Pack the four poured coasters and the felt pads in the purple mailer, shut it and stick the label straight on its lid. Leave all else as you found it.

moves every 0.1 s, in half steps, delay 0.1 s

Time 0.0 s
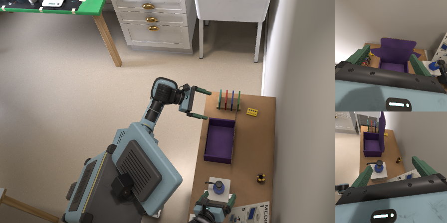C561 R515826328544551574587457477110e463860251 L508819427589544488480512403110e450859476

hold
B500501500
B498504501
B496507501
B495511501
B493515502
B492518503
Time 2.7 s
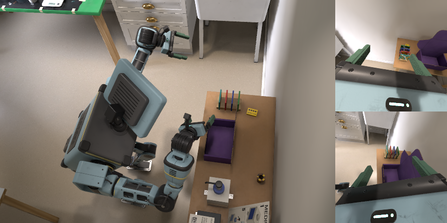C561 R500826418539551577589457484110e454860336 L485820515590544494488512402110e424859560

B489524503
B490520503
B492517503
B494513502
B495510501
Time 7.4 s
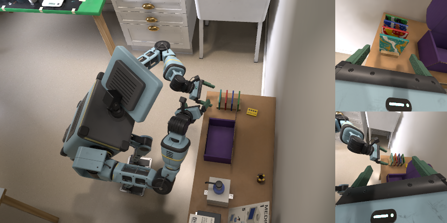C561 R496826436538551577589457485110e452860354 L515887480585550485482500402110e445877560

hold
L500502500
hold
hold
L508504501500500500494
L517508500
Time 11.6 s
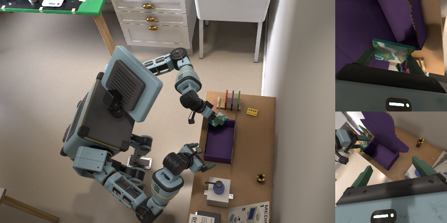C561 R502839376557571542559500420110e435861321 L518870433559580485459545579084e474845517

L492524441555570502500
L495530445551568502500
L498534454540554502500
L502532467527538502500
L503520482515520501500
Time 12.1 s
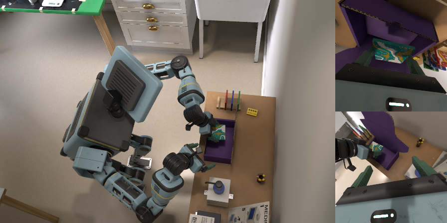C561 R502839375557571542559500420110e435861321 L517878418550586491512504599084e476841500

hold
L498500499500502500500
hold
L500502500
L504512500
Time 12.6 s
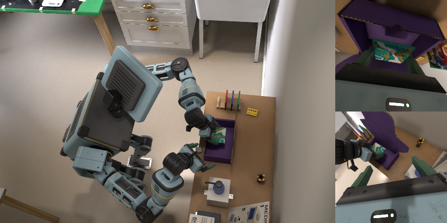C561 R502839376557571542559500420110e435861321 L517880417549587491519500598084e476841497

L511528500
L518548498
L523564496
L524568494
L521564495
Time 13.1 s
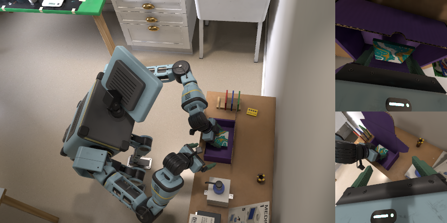C561 R502839376557571542559500420110e435861321 L521892416549587491518500598084e477847496

L514552497
L507540498
L504524500
L502516501
hold
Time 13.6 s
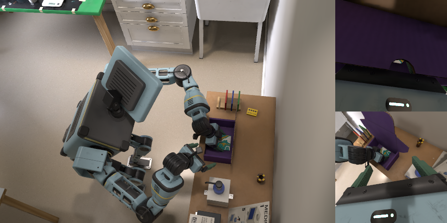C561 R502839376557571542559500420110e435861321 L524903416549587491518500598084e477853495

L500502500
hold
hold
L500502500500500500520
hold
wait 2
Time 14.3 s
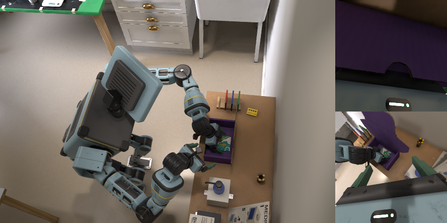C561 R502839376557571542559500420110e435861321 L524903416549587490518501598104e477854495

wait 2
L498478499
L496452499
L489422500
L481406506498496499500
L473402520490484498500
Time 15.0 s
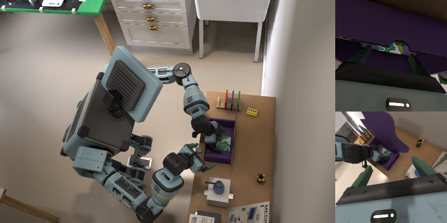C561 R502839375557571542559500420110e435861321 L523894416549587490519500598104e477849495

L470412534481470499500
L480432548467452498500
L490454556454438498500
L501472560445432498500
L507480560441428497500
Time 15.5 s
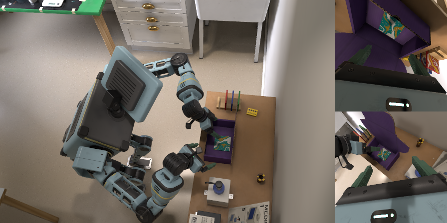C561 R502839376557571542560500420110e435861321 L517873426555583488484524596104e476842507

L509482561439426498500
L509482561439426498500
L511486562439428498500
L511492562439430498500
L509510561435432501500
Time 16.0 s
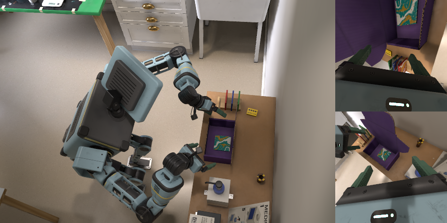C561 R502839376557571542560500420110e435861321 L520868442566574485436566539104e473849524

L509528561430436504500
L511540562428438503500e467556565
L511546562426440502500e460556566
L509548561426440502500
L508548563426440504500
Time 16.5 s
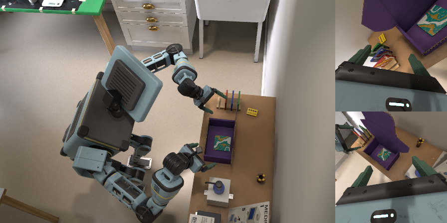C561 R502838376557571542560500420110e435861321 L522875459574565482436561453104e465863541

L510546564426442504500
L509546561428444503500
L507536550442452501500
L506526536459466502500
L504514519478482500500
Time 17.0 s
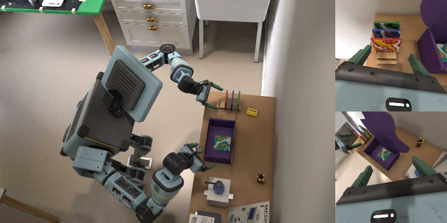C561 R502839376557571542560500420110e435861321 L525887476581556484475510404104e453876553

L502504507
hold
hold
L510508497e506496496
L523516496500498500500
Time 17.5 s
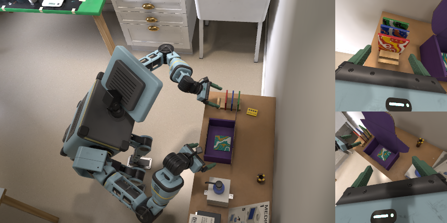C561 R502839376557571542559500420110e435861321 L525889478583554485483500402104e451878554

L534520494
L539522493500498500500
L533518493
L523512496
hold
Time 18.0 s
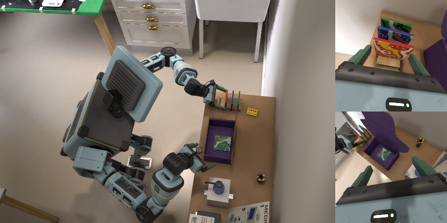C561 R502839376557571542559500420110e435861321 L534894476583555487484500401104e454880551

hold
hold
L500500500500500500472
hold
hold
hold
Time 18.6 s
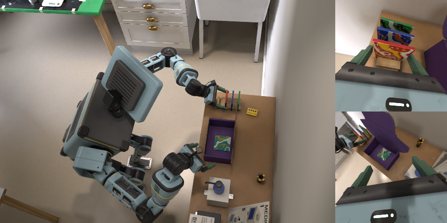C561 R502839376557571542559500420110e435861321 L535894476583554487484500401090e454881550

hold
hold
hold
L500500500500500500490
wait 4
L502486501
L500470500502500501500
L492452499506504500500
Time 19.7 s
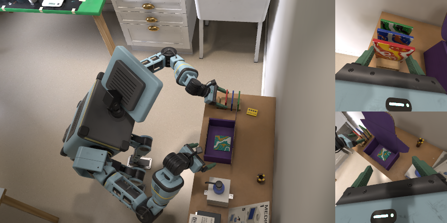C561 R502839376557571542559500420110e435861321 L535892476583555487484500401084e454880550

L482438497515512499500
L467428490528524500500
L458430480543534499500e515446499
L465446463556544500500e525446484
L475464448565552499500e534454468
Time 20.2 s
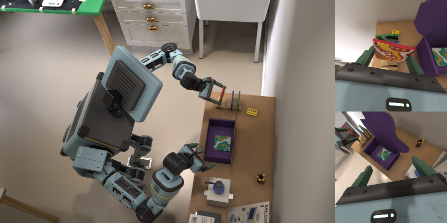C561 R502839376557571542559500420110e435861321 L527875473580558485464526410084e457871550

L481476437569556498500e539458455
L484478434569556498500e539456448
L484478434569558498500e536452443
L484480434569558498500
L484484434567558498500
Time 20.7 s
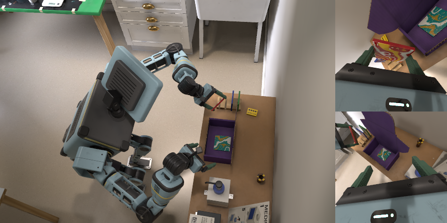C561 R502839376557571542559500420110e435861321 L522869456573567484432567472084e467858538

L485488437565560497500
L487498437563564496500
L489510438561568497500
L491516439560568499500
L493516440559568501500
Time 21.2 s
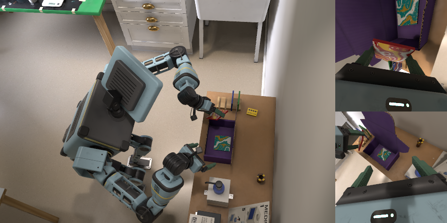C561 R502839376557571542559500420110e435861321 L519869439565574485442561554084e473848522

L492516441558568500500
L490518441558570499500
L492524441558570499500
L496530443553566501500
L499534452540552500500
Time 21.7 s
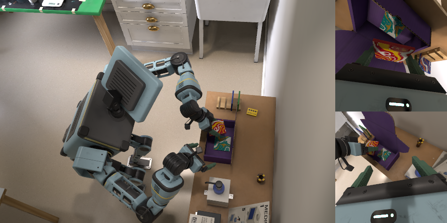C561 R502839376557571542559500420110e435861321 L517874423556582488495517598084e476841506

L500532466528538500500
L501520481515520501500
L500506494
hold
hold
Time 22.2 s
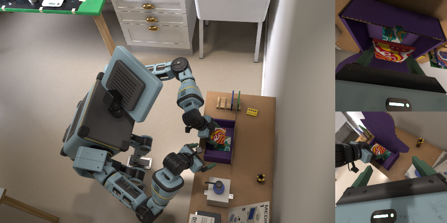C561 R502839376557571542559500420110e435861321 L517880416553584490518500598084e476841497

L506512500
L511526498501500498500
L519546496
L524558494
L526562495
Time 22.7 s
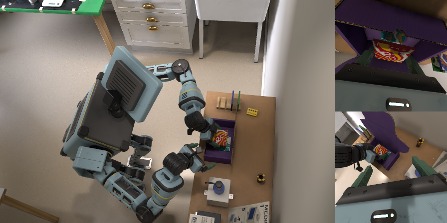C561 R502839376557571542559500420110e435861321 L520887416554584490518500598084e476844497

L523558496
L517548496
L510536497
L503522499
L502512501
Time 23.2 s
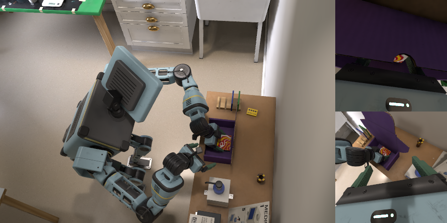C561 R502839376557571542559500420110e435861321 L525900415554584490518500598084e477852495

hold
hold
hold
L498500499500500500520
hold
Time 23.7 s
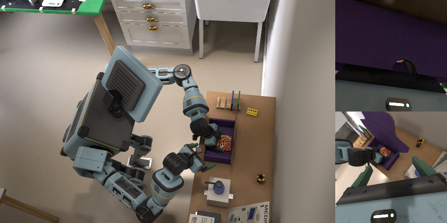C561 R502839376557571542559500420110e435861321 L525901415554584490518500598085e477853495

L500500500
hold
hold
hold
L497478501
L494452500
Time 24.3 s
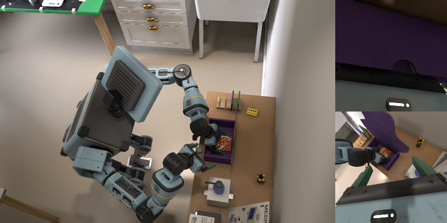C561 R502839376557571542559500420110e435861321 L525901415554584490518500598104e477853495

L486424503498500499500
L478410509496496500500
L471408525487482499500
L468420539477466500500
L478440552461450500500
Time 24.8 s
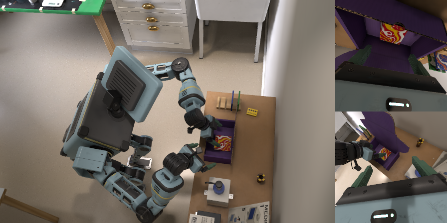C561 R502839375557571542560500420110e435861321 L519879418555583489509507599104e476843499

L493460557449440500500
L504474562442432501500
L509482561440430501500
L509482561440430501500e489516558
L509484561440428501500
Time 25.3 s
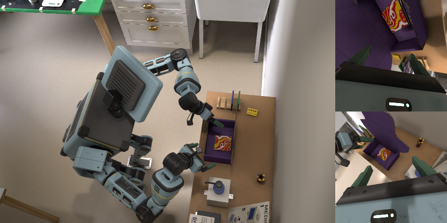C561 R502839376557571542560500420110e435861321 L518870434563576485455552573104e475845515

L511486562437428502500
L513494563437430502500
L517510562435434503500
L520530559432436504500
L526542557430438505500
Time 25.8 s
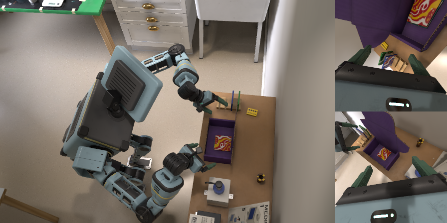C561 R502839376557571542559500420110e435861321 L522869451571569485430571493104e471853530

L527544557430438504500
L527546557430438504500
L527546557430440505500
L527546559428440505500e463546542
L527544559432442504500
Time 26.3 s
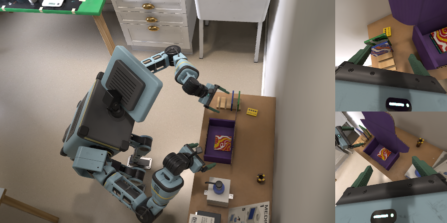C561 R502839376557571542559500420110e435861321 L529881467576563485454536419104e463869543

L521534546445452503500
L513526533461466502500
L506514517478482500500
L502504505
hold
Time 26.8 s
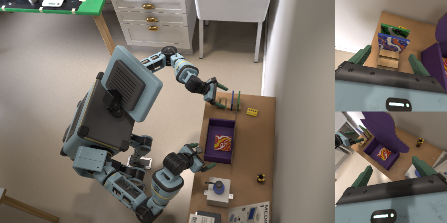C561 R502839376557571542559500420110e435861321 L534888476580559487484500401104e456877549

hold
hold
L500500500
L506504500
L516512497500498500500
L526520495
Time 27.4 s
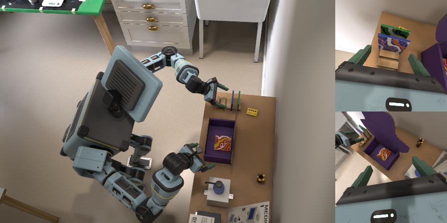C561 R502839376557571542559500420110e435861321 L535889476580559487484500401104e456877549

L536524494
L538522495501500498500
L529516496
L516508497
hold
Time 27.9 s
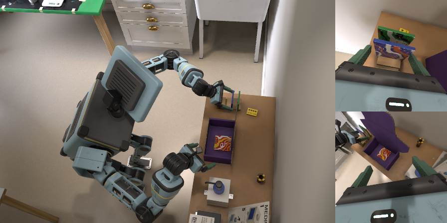C561 R502839376557571542559500420110e435861321 L543894475580559488485500401104e458880545

hold
hold
L502500501500500500472
hold
L500500500
hold
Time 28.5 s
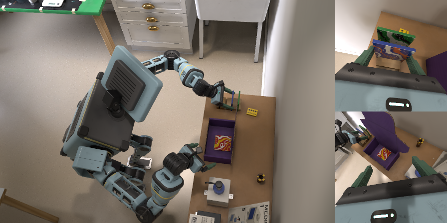C561 R502839376557571542559500420110e435861321 L543894475580559488485500401085e459880544

hold
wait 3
L500486500
L498470499502500501500
L490450498506504500500e509470504
L479438499513512501500
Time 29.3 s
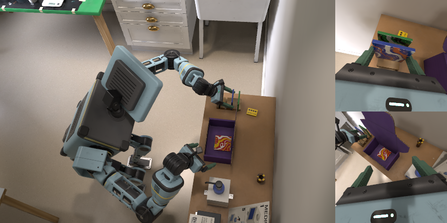C561 R502839376557571542559500420110e435861321 L543890475580559488484501401084e459879544

L462430494525524501500
L448432485539534500500
L450446468553544496500
L459462450562554496500
L466474438567558498500
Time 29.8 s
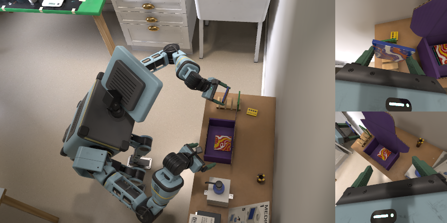C561 R502838376557571542559500420110e435861321 L532874470577562485456534417084e461868545

L468478437568558496500
L468478437568558496500
L468480437568560496500
L471482436568560496500e524446449
L473488436568562496500
